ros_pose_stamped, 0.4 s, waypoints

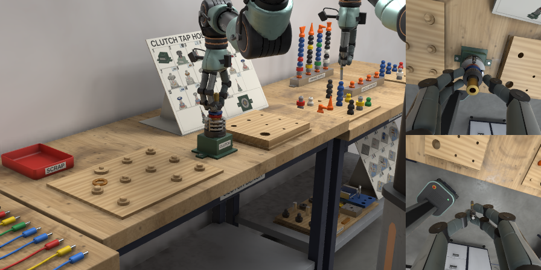R 547 -187 233, 1 -1 -100, 77 -64 1, 0, tips 0 -8 145, 12 7 147, -12 0 145. L 550 191 138, -1 -1 -100, 60 -80 0, 33, tips 0 26 146, 12 -24 147, -12 -24 147. Base. Camera -861 702 567, 90 -30 -33, -32 -95 1
right_pose: {position: {x: 0.5466, y: -0.1873, z: 0.2333}, orientation: {x: 0.906, y: 0.422, z: 0.003, w: 0.005}}
right_gripper: {position: 0.0000}
right_thumb: {thumb_x: 0.0000, thumb_y: -0.0079, thumb_z: 0.1450}
right_index: {index_x: 0.0115, index_y: 0.0075, index_z: 0.1470}
right_middle: {middle_x: -0.0115, middle_y: 0.0003, middle_z: 0.1445}
left_pose: {position: {x: 0.5500, y: 0.1906, z: 0.1379}, orientation: {x: 0.948, y: 0.317, z: -0.005, w: 0.002}}
left_gripper: {position: 0.0332}
left_thumb: {thumb_x: 0.0000, thumb_y: 0.0261, thumb_z: 0.1459}
left_index: {index_x: 0.0115, index_y: -0.0240, index_z: 0.1469}
left_middle: {middle_x: -0.0115, middle_y: -0.0244, middle_z: 0.1468}
base: {forward: 0.0000, left: 0.0000, turn_left: 0.000}

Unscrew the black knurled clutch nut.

right_pose: {position: {x: 0.5465, y: -0.1872, z: 0.2336}, orientation: {x: 0.906, y: 0.422, z: 0.003, w: 0.005}}
right_thumb: {thumb_x: 0.0000, thumb_y: -0.0013, thumb_z: 0.1423}
right_index: {index_x: 0.0115, index_y: -0.0039, index_z: 0.1416}
right_middle: {middle_x: -0.0115, middle_y: -0.0017, middle_z: 0.1435}
left_pose: {position: {x: 0.5488, y: 0.1900, z: 0.1382}, orientation: {x: 0.991, y: -0.133, z: -0.006, w: 0.004}}
left_gripper: {position: 0.0378}
left_thumb: {thumb_x: 0.0000, thumb_y: 0.0277, thumb_z: 0.1459}
left_index: {index_x: 0.0115, index_y: -0.0278, index_z: 0.1469}
left_middle: {middle_x: -0.0115, middle_y: -0.0267, middle_z: 0.1468}
base: {forward: 0.0000, left: 0.0001, turn_left: 0.000}
